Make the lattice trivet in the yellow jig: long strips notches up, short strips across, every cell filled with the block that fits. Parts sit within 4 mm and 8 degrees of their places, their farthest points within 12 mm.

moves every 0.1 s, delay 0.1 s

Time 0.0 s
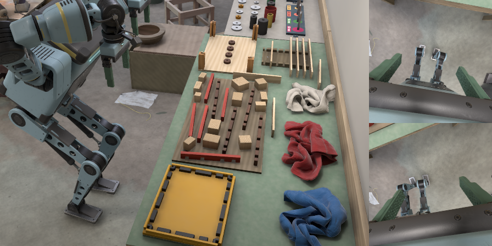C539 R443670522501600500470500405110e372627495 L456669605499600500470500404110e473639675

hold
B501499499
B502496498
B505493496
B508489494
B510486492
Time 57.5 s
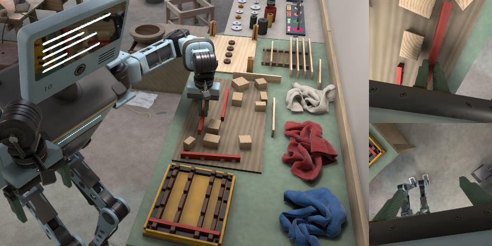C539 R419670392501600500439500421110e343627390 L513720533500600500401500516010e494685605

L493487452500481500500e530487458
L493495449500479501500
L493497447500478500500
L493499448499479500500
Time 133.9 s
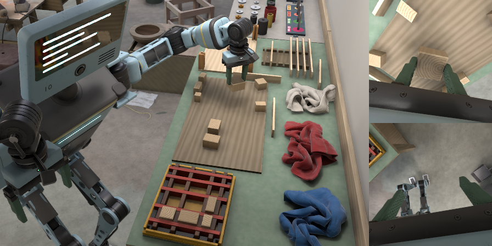C539 R419670392501600500439500421110e343627391 L545710569500600501406501466053e487685611

L483500447500507501500
L483500448500507501500
Re500500500 L483500448500507500500e519494480
L483500448499507500500e519492478
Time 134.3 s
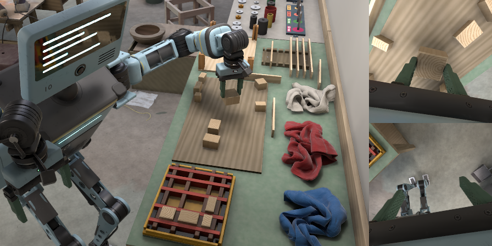C539 R419671392501600500439500421110e343627391 L538710546500600501403500476053e495684604

L483499448499507500500e521492473
L483500448500506500500e522494470
L484500448500506500500e521492467
L483500448500507500500e521493464
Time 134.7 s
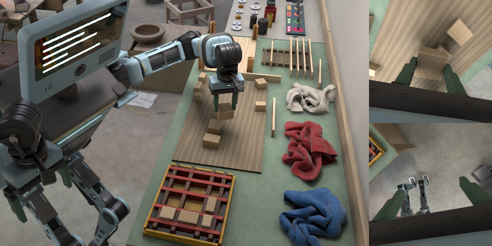C539 R419671392501600500439500421110e343627391 L530710521500600501401500487053e506680589

L483499448499507500500e520494461
L483499448499507500500e518495459
L483500447500507500500e516493455
L483500448500507500500e513492454
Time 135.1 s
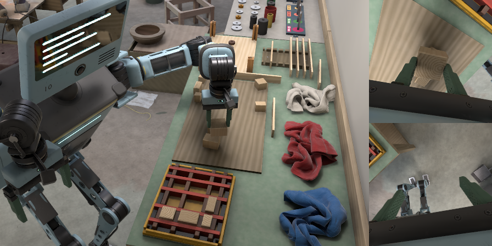C539 R419670392501600500439500421110e343626391 L523710501500600500400500496053e512678576

L483499448499507500500
L483499449499506500500
L483500448500506500500
L483500448500507500500
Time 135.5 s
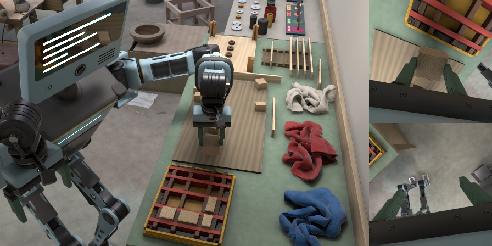C539 R419670392501600500439500421110e343627391 L516710479500600500400500506053e517675556

L483500448499507500500e498494450
L484500448499507500500e494493451
L483501448500507500500e491494451
L483504449500507500500
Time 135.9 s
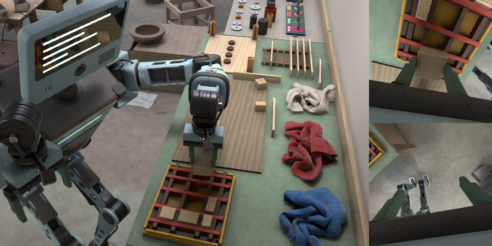C539 R419670392501600500439500421110e343627391 L508710456500600500401500517053e516673533

L485509453499506500500
L487514459499505500500
L492517475
L497517489500501500500
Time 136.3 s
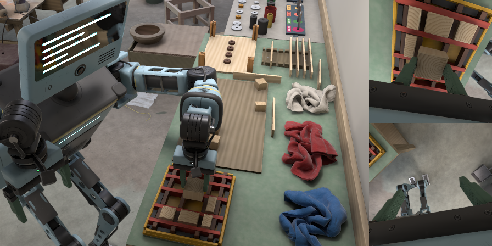C539 R419671392501600500439500421110e343627391 L502716436500600500403499525053e510675512

L500510498
hold
L500500501
hold
hold
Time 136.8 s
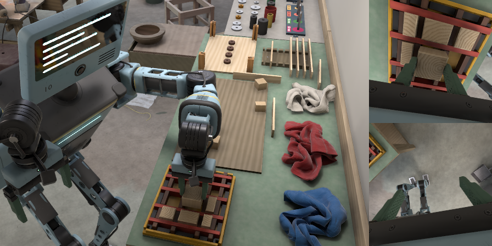C539 R419670392501600500439500421110e343627391 L502719436500600500403500525053e510676511

hold
L500501500
L500503500
L500506500
L501508500
L501511500
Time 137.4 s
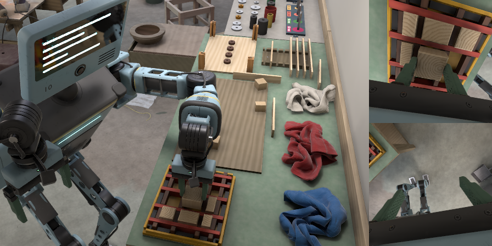C539 R419671392501600500439500421110e343627391 L502720436500600500403499525053e510677511

L500514500
L500516500
L500517500e501505501
L500516500
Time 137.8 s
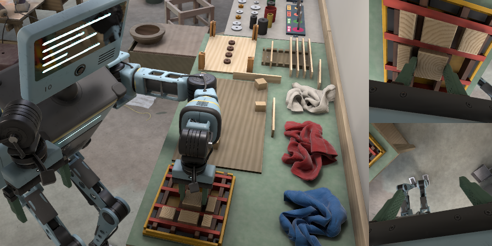C539 R419670392501600500439500421110e343627391 L502725436500600500403500525053e510680512

L500512500
L500507500
L500502500
L500500500
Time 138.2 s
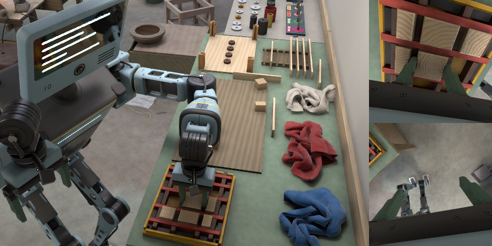C539 R419670392501600500439500421110e343627391 L502727436500600500403500525053e510680512

hold
hold
L500500500500500500510
L500500500500501500505
hold
